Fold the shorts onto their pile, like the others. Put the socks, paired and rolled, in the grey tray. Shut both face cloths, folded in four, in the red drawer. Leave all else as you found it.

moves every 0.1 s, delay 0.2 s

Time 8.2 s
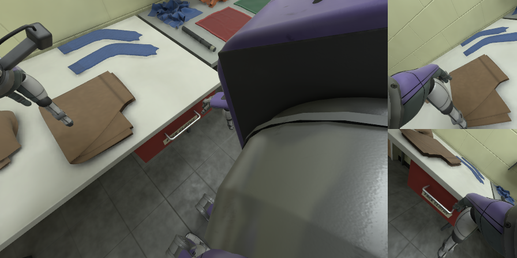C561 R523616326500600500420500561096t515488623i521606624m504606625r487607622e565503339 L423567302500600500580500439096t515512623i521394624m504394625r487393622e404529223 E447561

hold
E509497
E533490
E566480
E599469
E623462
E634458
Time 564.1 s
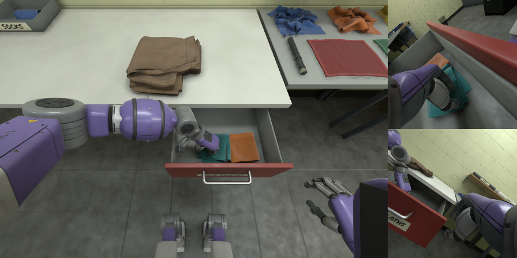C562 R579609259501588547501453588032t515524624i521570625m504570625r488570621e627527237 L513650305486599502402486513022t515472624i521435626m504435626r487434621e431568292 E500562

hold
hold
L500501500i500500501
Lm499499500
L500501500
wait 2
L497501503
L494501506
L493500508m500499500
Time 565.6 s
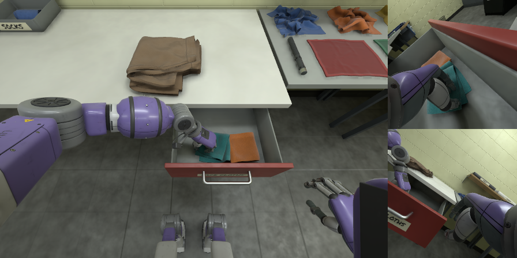C562 R579609259501588547501453588032t515524624i521570625m504570625r488570621e627527236 L510650308486599501402486514023t515472624i521434626m504434625r487434621e430568292 E500562

L494500508
L495500507m500501500
L496496504
L499492501i500500499m500501499
L500490500
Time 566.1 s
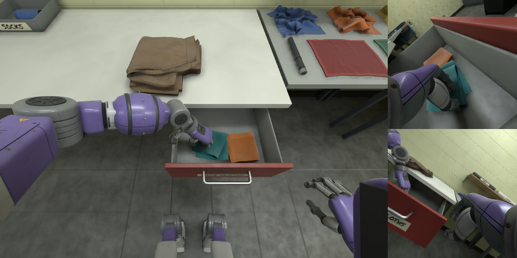C562 R579609259501588547501453588032t515524624i521570625m504570625r488570621e627527236 L506650312487599501402486514023t515472624i521435626m504433626r487434621e429567292 E500562

L501488500t500503500i500498500m500498500r500497500
L508483498500500499500t500505500i500495501m500495500r500494500
L515477496500499497500t500505500e501490506
L518474495500500497500i500497500
L518474495499500497500
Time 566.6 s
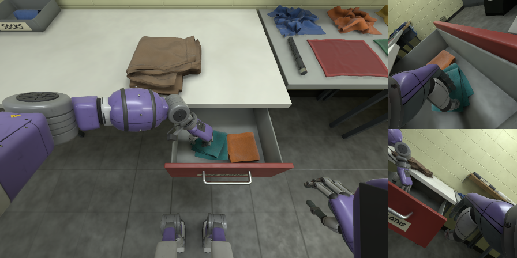C562 R579609259501588547501453588032t515524624i521570625m504570625r488570621e627527236 L507644312487599502402487514027t515474624i521433625m504432625r487432621e427564293 E500562

L518474495499500497500
L517476495499500497500
L511485497
hold
hold
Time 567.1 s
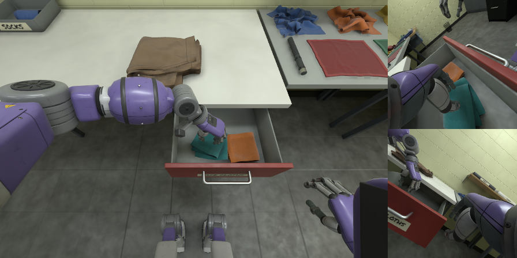C562 R579609259501588547501453588032t515524624i521570625m504570625r488570621e627527236 L517630309492600501401492513032t515477624i521430625m504430625r487428621e429560296 E500562

hold
L504510495500506498500
L508518491499511497500
L510522489499514496500
L510521490499514496500
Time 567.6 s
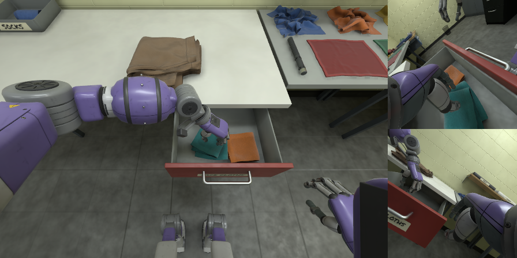C562 R579609259501588547501453588032t515524624i521570625m504570625r488570621e627527236 L519632308495600501402495519032t515477624i521430625m504430625r487428621e430560296 E500562

L510522489499514496500
L509520490499513496500
L505517494500508498500
L502512498
L500510500
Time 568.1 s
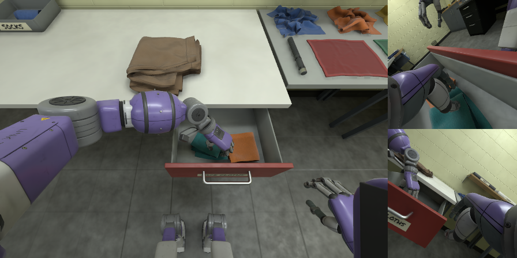C562 R579609259501588547501453588032t515524624i521570625m504570625r488570621e627527236 L525643302502600499409502542032t515477624i521430625m504430625r487428621e438569293 E500562

L500510500500500500500e504502500
L500510500
L500509501
L500505500
hold
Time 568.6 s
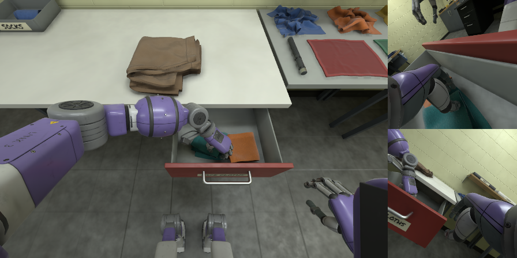C562 R579609259501588547501453588032t515524624i521570625m504570625r488570621e627527236 L525648302502600499410502543032t515477624i521430625m504430625r487428621e440571292 E500562

hold
Lt500497500i500503500m500503500r500502500
Lt500494500i500505500m500505500r500504500
Li500505500
Lt500495500i500505500m500505500r500504500
Lt500496500i500505500m500505500r500504500
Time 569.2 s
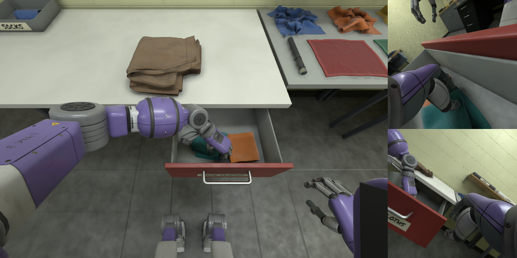C562 R579609259501588547501453588032t515524624i521570625m504570625r488570621e627527236 L525649302502600499410502543025t515473624i521433625m504433625r487431621e441572292 E500562

Lt500496500i500505500m500505500r500504500
Lt500496500i500505500m500505500r500504500
Lt500495500i500505500m500505500r500504500
Lt500495500i500505500m500505500r500504500
Lt500495500i500506500m500505500r500504500
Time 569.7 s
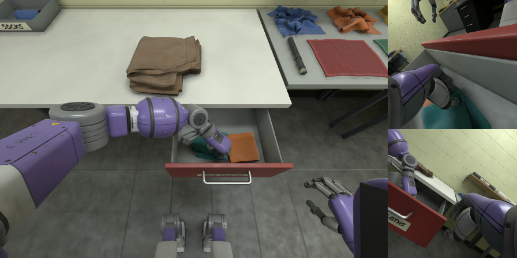C562 R579609259501588547501453588032t515524624i521570625m504570625r488570621e627527236 L525649302502600499410502543012t515467625i521441626m504440625r487437621e441572292 E500562

Lt500495500i500506500m500505500r500504500
Lt500495500i500506500m500505500r500504500
Lt500494500i500507499m500505500r500504500
Lt500492499i500507498m500506499r500504500
Lt500493499i500504499m500502499r500505500
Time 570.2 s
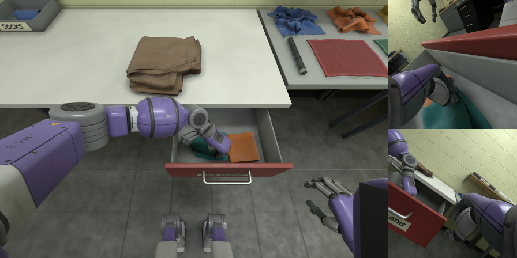C562 R579609259501588547501453588032t515524624i521570625m504570625r488570621e627527236 L525649302502600499410502543001t515463625i521447626m504447626r487443621e441572292 E500562

Lt502479492i498512495m500506496r500508500
Lt504464483i497520491m500510494
Lt506455474i497527486m501513492
Lt506456475i497527486m502512493
L501500500
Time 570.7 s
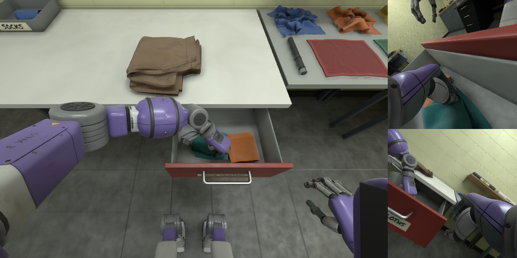C562 R579609259501588547501453588032t515524624i521570625m504570625r488570621e627527236 L525649302502600499410502543000t515461625i521448626m503450625r487452621e441572292 E500562

Lm503510495
L501500499
hold
hold
L501501500
